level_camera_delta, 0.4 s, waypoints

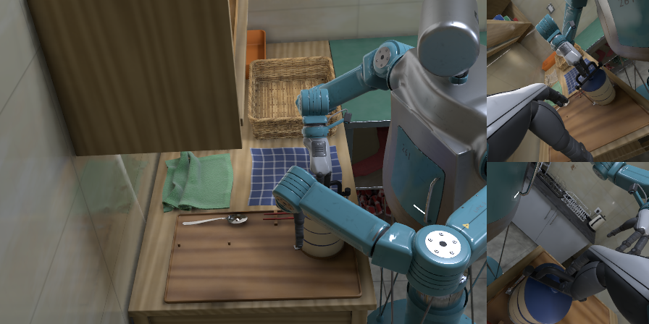R 124 1021 1133, -1 100 0, -3 0 -100, 0, tips 13 41 123, 20 53 126, 4 53 124. L 41 947 944, 0 100 0, 16 0 -99, 96, tips 15 12 123, 21 -104 125, 4 -106 125. Base. Camera 1221, -5 63 78, 100 7 0

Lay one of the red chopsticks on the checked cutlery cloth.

R500500500500500500539t502477501i500523500m500523501 L500500500t500500500i500499500m500501500 B500500500
